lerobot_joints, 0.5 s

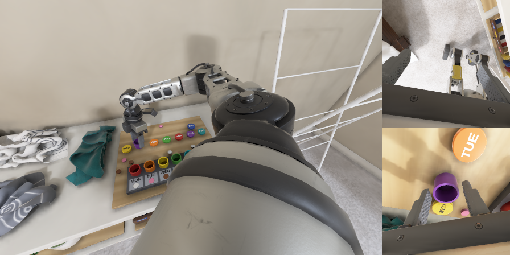R joints 70 64 -85 93 -92 70 -45, 454 -328 44, 6 16 -98, -95 31 0, 52. L joints -25 126 40 115 123 -85 44, 362 269 305, 0 0 -100, 0 -100 0, 110. Torso joints 413. Base. Head -66 43. Camera 74 -76 491, 30 -67 -68, -91 -41 0
{"right_j1.pos": 70.0, "right_j2.pos": 64.3, "right_j3.pos": -85.4, "right_j4.pos": 92.8, "right_j5.pos": -92.3, "right_j6.pos": 69.7, "right_j7.pos": -44.8, "right_grip.pos": 47, "left_j1.pos": -24.5, "left_j2.pos": 126.1, "left_j3.pos": 39.8, "left_j4.pos": 115.2, "left_j5.pos": 123.5, "left_j6.pos": -84.8, "left_j7.pos": 43.5, "left_grip.pos": 100, "t1.pos": 412.9, "forward.pos": 0.0, "left.pos": 0.0, "turn_left.pos": 0.0, "pan.pos": -66.1, "tilt.pos": 43.0}

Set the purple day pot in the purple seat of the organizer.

{"right_j1.pos": 69.7, "right_j2.pos": 64.2, "right_j3.pos": -85.4, "right_j4.pos": 92.6, "right_j5.pos": -92.4, "right_j6.pos": 69.4, "right_j7.pos": -44.9, "right_grip.pos": 32, "left_j1.pos": -24.6, "left_j2.pos": 126.1, "left_j3.pos": 39.8, "left_j4.pos": 115.2, "left_j5.pos": 123.5, "left_j6.pos": -84.7, "left_j7.pos": 43.6, "left_grip.pos": 100, "t1.pos": 413.0, "forward.pos": -0.1, "left.pos": 0.0, "turn_left.pos": 0.0, "pan.pos": -65.9, "tilt.pos": 43.0}
